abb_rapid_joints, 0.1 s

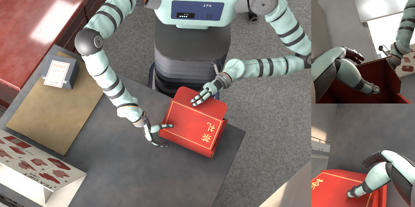R joints 108 50 -136 100 70 15 147, 515 -82 897, -8 95 -30, 62 -19 -76, 70, tips 12 -2 105, 18 81 106, 4 80 106. L joints 32 51 -60 134 -32 -41 124, 393 9 975, 39 -78 -49, -67 12 -73, 70, tips 13 2 104, 18 -81 105, 3 -81 105. Torso joints 246. Base. Camera 1082 -98 2420, -42 -2 -91, -5 100 0
T_ROB_R: MoveAbsJ [107.5,49.8,-136.3,100.1,70.4,15.1,147.4], vmax, fine, tool0;
T_ROB_R: g_MoveTo 69.8;
T_ROB_R: Set_thumb [12.1,-1.8,104.9];
T_ROB_R: Set_index [17.9,80.8,105.7];
T_ROB_R: Set_middle [3.7,80.4,105.6];
T_ROB_L: MoveAbsJ [32.1,50.6,-59.9,134.4,-31.7,-40.7,123.7], vmax, fine, tool0;
T_ROB_L: g_MoveTo 70.2;
T_ROB_L: Set_thumb [12.7,1.8,104.5];
T_ROB_L: Set_index [17.8,-80.9,104.9];
T_ROB_L: Set_middle [3.1,-81.2,105.1];
Set_torso [246.1];
Set_base [0.0,0.0,0.0];

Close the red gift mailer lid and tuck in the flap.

T_ROB_R: MoveAbsJ [112.2,39.4,-145.0,96.2,64.9,25.0,165.1], vmax, fine, tool0;
T_ROB_R: g_MoveTo 70.0;
T_ROB_R: Set_thumb [11.6,-1.8,104.9];
T_ROB_R: Set_index [17.9,80.5,105.6];
T_ROB_L: MoveAbsJ [31.9,50.5,-60.0,134.0,-32.1,-40.4,123.9], vmax, fine, tool0;
T_ROB_L: g_MoveTo 70.5;
T_ROB_L: Set_thumb [12.8,2.1,104.4];
T_ROB_L: Set_index [17.8,-81.2,104.9];
T_ROB_L: Set_middle [2.8,-80.4,105.1];
Set_torso [247.8];
Set_base [0.0,-0.1,0.0];
